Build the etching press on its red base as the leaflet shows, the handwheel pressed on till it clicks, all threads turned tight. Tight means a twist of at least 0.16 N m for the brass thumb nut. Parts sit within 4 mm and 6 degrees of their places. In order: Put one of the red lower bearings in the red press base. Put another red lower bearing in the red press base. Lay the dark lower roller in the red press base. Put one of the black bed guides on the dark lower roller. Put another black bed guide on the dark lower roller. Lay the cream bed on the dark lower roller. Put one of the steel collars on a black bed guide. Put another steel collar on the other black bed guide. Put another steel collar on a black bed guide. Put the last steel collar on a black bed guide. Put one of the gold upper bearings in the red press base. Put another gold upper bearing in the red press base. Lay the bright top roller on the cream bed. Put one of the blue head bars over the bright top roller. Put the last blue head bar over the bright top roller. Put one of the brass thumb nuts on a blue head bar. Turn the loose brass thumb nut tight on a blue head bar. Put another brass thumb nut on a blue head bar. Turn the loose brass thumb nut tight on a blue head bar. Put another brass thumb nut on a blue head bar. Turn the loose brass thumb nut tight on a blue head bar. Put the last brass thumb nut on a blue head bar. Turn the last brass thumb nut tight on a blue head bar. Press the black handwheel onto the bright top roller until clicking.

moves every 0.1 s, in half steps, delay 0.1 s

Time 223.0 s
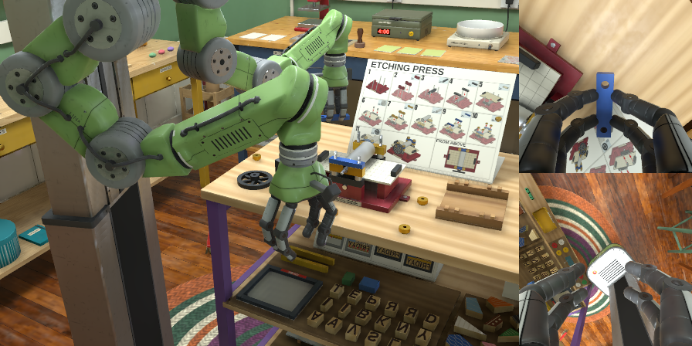C526 R510631450500600500419500441048t518468646i518532647m482532646r482468647e441594465 L549643635500600500497500600013t518513645i518484646m482484646r482513645e496601587

L571478399496560500500
L571486401496558500500
L564494409498554500500
L545510435498538500500
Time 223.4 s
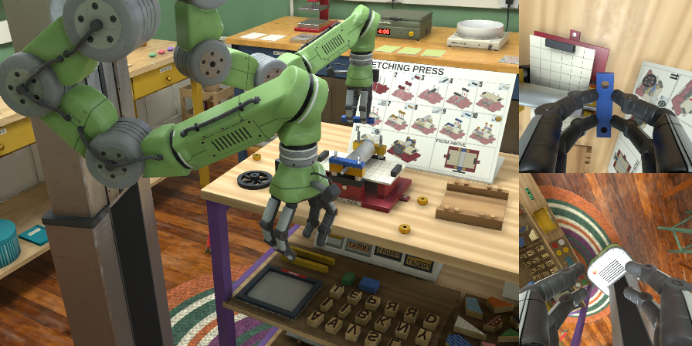C526 R510631450500600500419500441048t518468646i518532647m482532646r482468647e441594465 L563638613500600500539500592013t518513645i518484646m482484646r482513645e501598579

L529524464498522500500
L515520487498510498500
L508510497
hold
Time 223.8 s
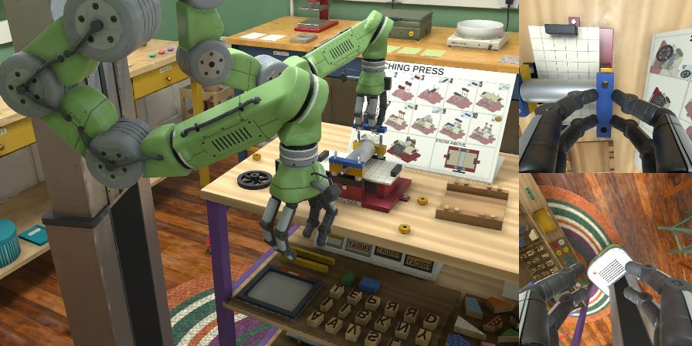C526 R510631450500600500419500441048t518468646i518532647m482532646r482468647e441594465 L568640606500600500553500585013t518513645i518484646m482484646r482513645e503598576

hold
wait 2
R504504502
L504506502
hold
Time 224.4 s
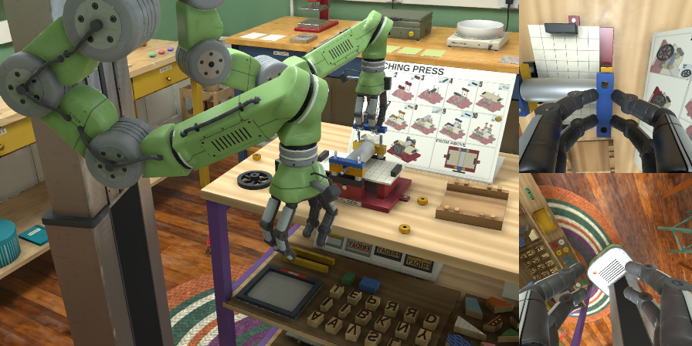C526 R510631450500600500419500441048t518468646i518532647m482532646r482468647e441594465 L568640605500600499553501585013t518513645i518484646m482484646r482513645e503598576

hold
L504508502
L506512504
L506514504500502502500
L504516504
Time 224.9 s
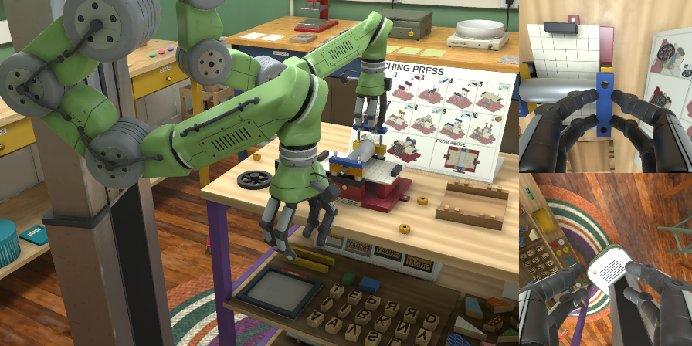C526 R510631450500600500419500441048t518468646i518532647m482532646r482468647e441594465 L568641605500600499553501585013t518513645i518484646m482484646r482513645e503599576

L504516502500500500500
L504514502
L502514502
L502516502t500470482i500545468r500457470
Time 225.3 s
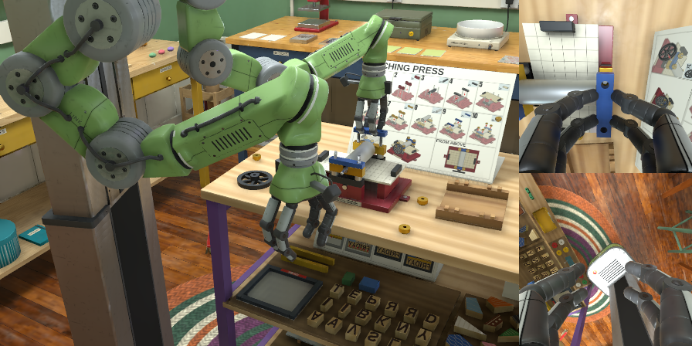C526 R510631450500600500419500441048t518468646i518532647m482532646r482468647e441594465 L569643605500600499553501585013t518513645i518484646m482484646r482513645e503600576

L504516502
L504516502
L504516502
L504514502
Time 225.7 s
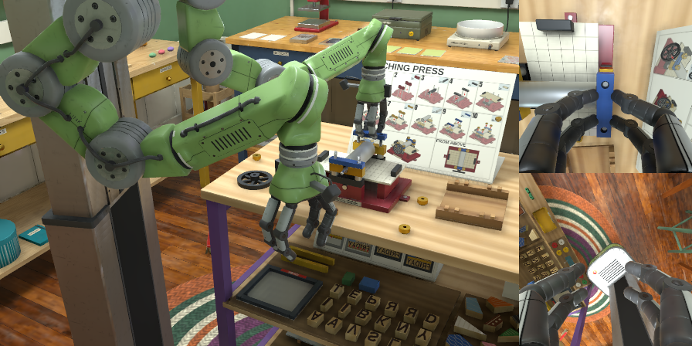C526 R510631450500600500419500441048t518468646i518532647m482532646r482468647e441594465 L568646605500600499553501585013t518513645i518484646m482484646r482513645e502601576

L504514502
L504514502
L504516504
L504516504
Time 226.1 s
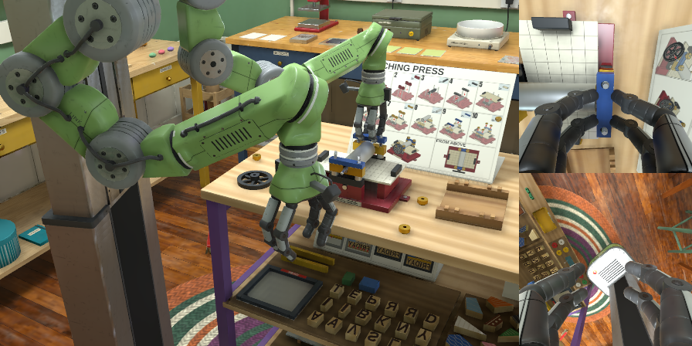C526 R510631450500600500419500441048t518468646i518532647m482532646r482468647e441594465 L568648605500600499553501585013t518513645i518484646m482484646r482513645e502602576

L504512502
hold
hold
Lt500484492i500526487m500526487r500476488
Lt500499500i500501500m500501500r500499500
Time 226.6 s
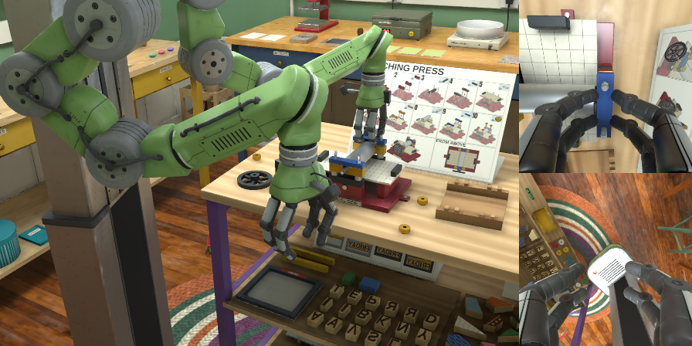C526 R510631450500600500419500441048t518468646i518532647m482532646r482468647e441594465 L569649605500600499553501585013t518513645i518484646m482484646r482513645e502602576

Lt500501500i500499500m500499500r500501500
L502506502t500501500i500498500m500498500
Lt500501499i500498500m500498500r500500499
Lt500501499i500497500m500497500r500501499
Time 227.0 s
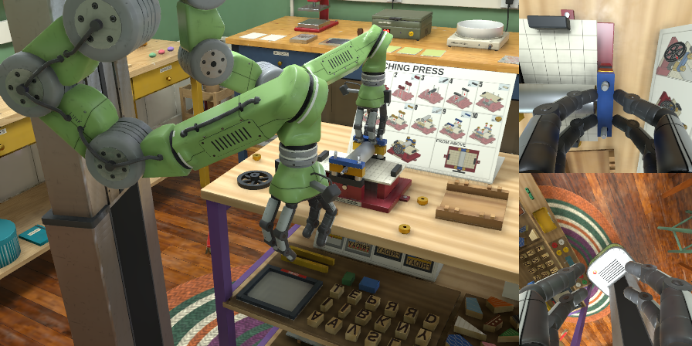C526 R510631450500600500419500441048t518468646i518532647m482532646r482468647e441594465 L568649606500600499553501585017t518516646i518483646m482483646r482516646e502602576

Lt500506500i500493501m500492501r500507500
Lt500507501i500491501m500491501r500508501
L504506502t500505501i500491501m500491501r500506501
Lt500503501i500491501m500491501r500504501
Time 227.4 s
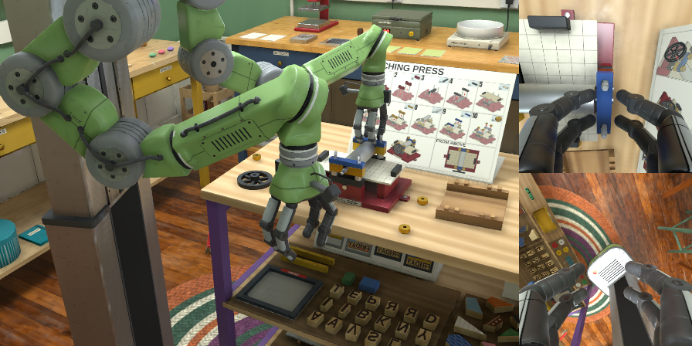C526 R510631450500600500419500441048t518468646i518532647m482532646r482468647e441594465 L568649605500600499553501585027t518522646i518479646m482479646r482522646e502602576

L504504502t500507500i500487500m500486500r500507500
L504498502t500510500i500483500m500483500r500510500
L510478495500494500500i500488500m500485500
L521460484500484498500i500499500m500498500
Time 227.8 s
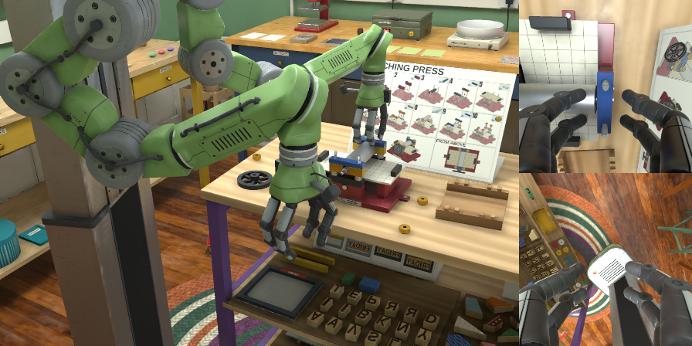C526 R510631450500600500419500441048t518468646i518532647m482532646r482468647e441594465 L568649605500600499553501585048t518529646i518465646m482465646r482529647e502602576

L547460460500462496500i500505500m500505500
L572468437498438494500t500501500m500507500
L584482420497426492500
L586496416499424492500
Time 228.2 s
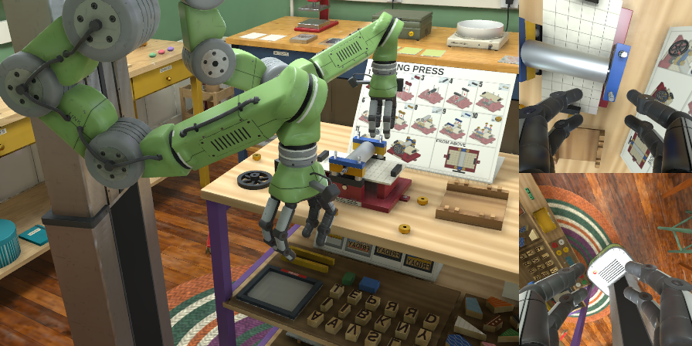C526 R510631450500600500419500441048t518468646i518532647m482532646r482468647e441594465 L577640597503600499528500596053t518534646i518465646m482464646r482534647e508599574

L578526416499426492500e525508462
L568558419501432492500
L553584428501442492500
L542598439501452492500
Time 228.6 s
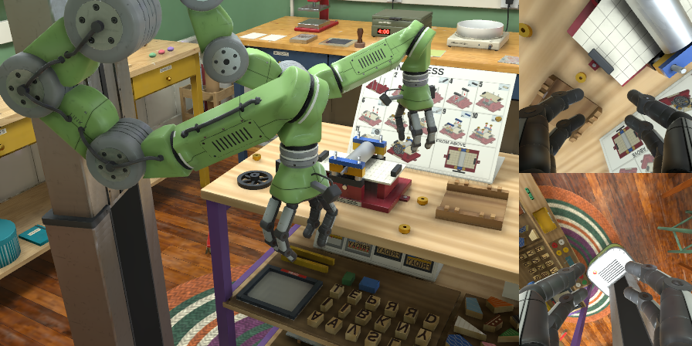C526 R510631450500600500419500441048t518468646i518532647m482532646r482468647e441594465 L593644578507600503474499596053t518534646i518465646m482466646r482534647e516601567

L529604458502466494500
L518600477500480496500
L509584491
L504564500
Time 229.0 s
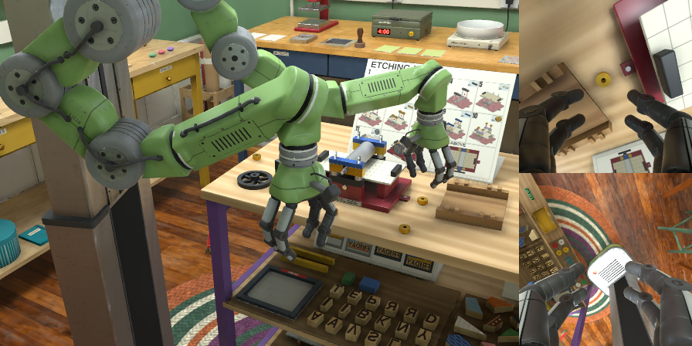C526 R510631450500600500419500441048t518468646i518532647m482532646r482468647e441594465 L599661568509599507450499586053t518534646i518466646m482466646r482534647e519605562

L502536502
hold
L504506504
hold
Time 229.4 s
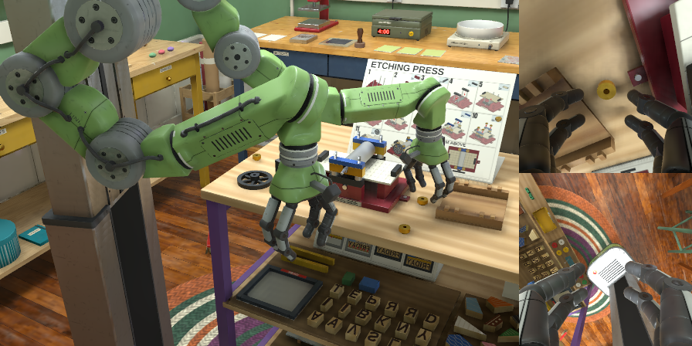C526 R510631450500600500419500441048t518468646i518532647m482532646r482468647e441594465 L599671567510599506448500586052t518534646i518466646m482466646r482534647e518606562

L504510502t500497500i500502500m500503500r500497500
L506522504t500492500i500508500m500508500r500492500
L506532504t500488500i500512500m500512500r500488500
L506528504500498500500t500488500i500512500m500512500r500488500
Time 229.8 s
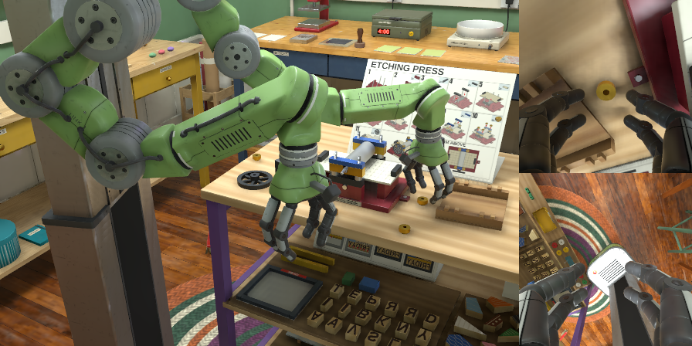C526 R510631450500600500419500441048t518468646i518532647m482532646r482468647e441594465 L599673568510599506448500586047t518531647i518468646m482468646r482531647e518606562

L506518504t500488500i500512500m500512500r500488500
Lt500495500i500511500m500511500r500490500
Lt500495500i500504500m500505500r500495500
Lt500498499i500502499m500501499
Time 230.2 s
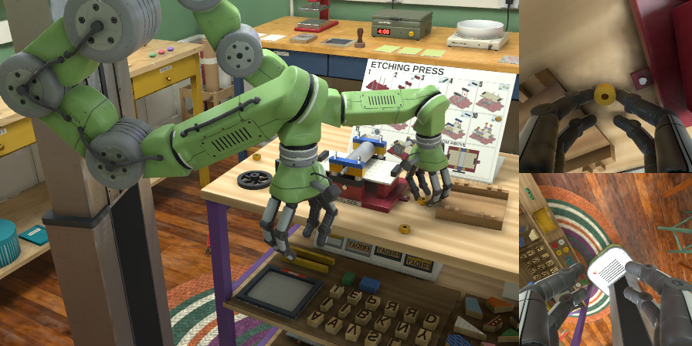C526 R510631450500600500419500441048t518468646i518532647m482532646r482468647e441594465 L600676568510599506448500585022t518518647i518480647m482481647r482518647e519606562

Lt500493497i500508497m500506497r500493497
Lt500488495i500516494m500513494r500486494
Lt500485494i500521491m500517492r500482491
Lm500512495r500488494
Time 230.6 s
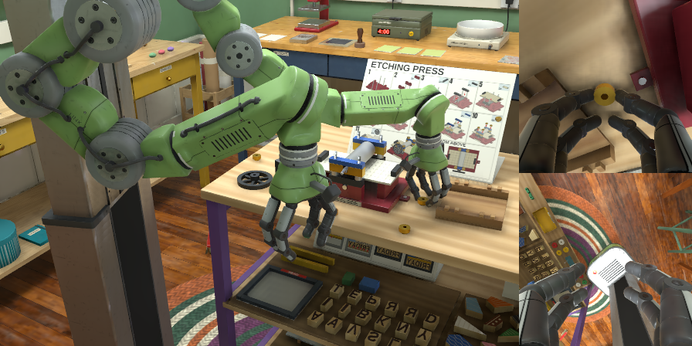C526 R510631450500600500419500441048t518468646i518532647m482532646r482468647e441594465 L600676568510599506448500585020t518517646i518481647m482488645r482512645e519606562

Li500522492
Li500521492
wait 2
L504502502500502500500
L504492502
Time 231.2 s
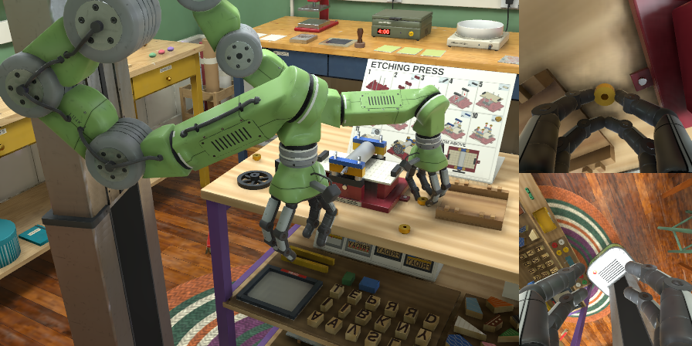C526 R510631450500600500419500441048t518468646i518532647m482532646r482468647e441594465 L600676568510599506448500585019t518516646i518481646m482494642r482505642e519606562

L504472502
L504454502500498500500
L509434511500492500500
L512422525500482500500
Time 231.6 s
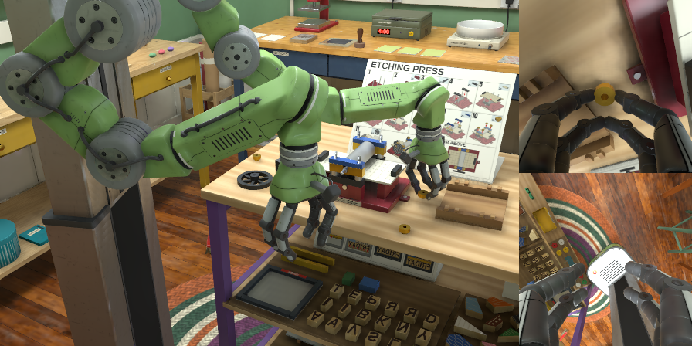C526 R510631450500600500419500441048t518468646i518532647m482532646r482468647e441594465 L599669568511599506448500585019t518516646i518481646m482494642r482505642e518606562

L517412543500466500500
L520408557500454502500
L513410567500440502500
L495418573500430502500
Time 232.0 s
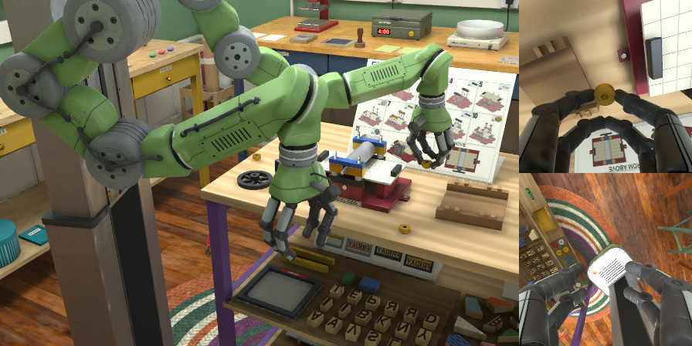C526 R510631450500600500419500441048t518468646i518532647m482532646r482468647e441594465 L602650576510599509430501571019t518516646i518481646m482494642r482505642e522601565

L467440573500418502500
L441462570500410502500
L419486566500406502500
L408502561500406502500
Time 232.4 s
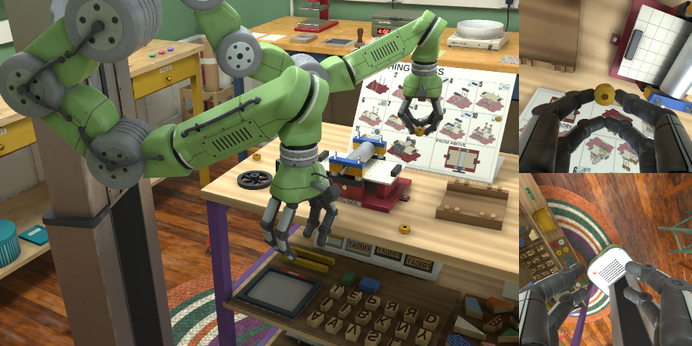C526 R510631450500600500419500441048t518468646i518532647m482532646r482468647e441594465 L594636591503599512402501521019t518516646i518481646m482494642r482505642e522598571

L404512559498408502500
L404512559498408502500
L408512557500412502500
L417514550500420504500
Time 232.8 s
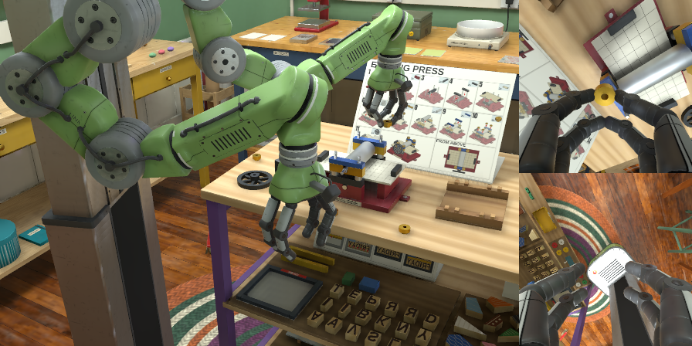C526 R510631450500600500419500441048t518468646i518532647m482532646r482468647e441594465 L573635604496599510411501454019t518516646i518481646m482494642r482505642e510602575

L440520536500442504500
L466522525500464502500
L487518513500482502500
L498512506
